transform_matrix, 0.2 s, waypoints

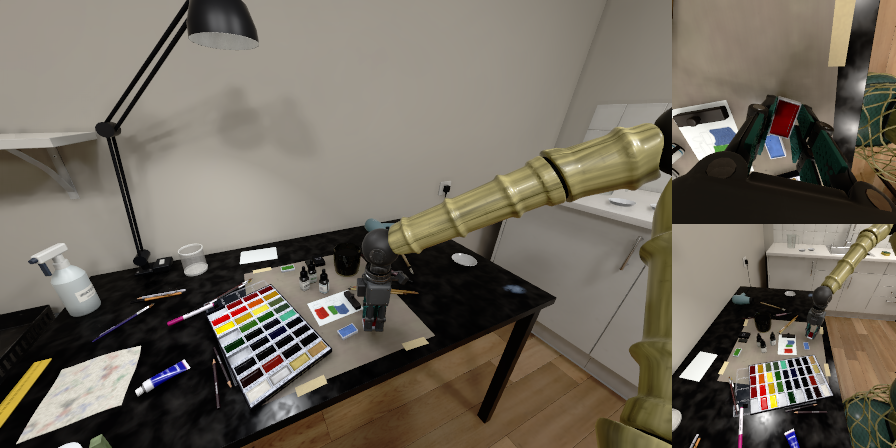R 570 -282 50, 3 0 -100, -95 32 -3, 29. Base. Camera 137 -31 560, 86 -29 -42, -32 -95 0
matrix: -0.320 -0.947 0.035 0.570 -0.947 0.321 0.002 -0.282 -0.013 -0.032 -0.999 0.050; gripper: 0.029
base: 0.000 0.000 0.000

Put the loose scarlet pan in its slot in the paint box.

matrix: -0.250 -0.959 0.130 0.591 -0.967 0.255 0.022 -0.241 -0.054 -0.120 -0.991 0.070; gripper: 0.026
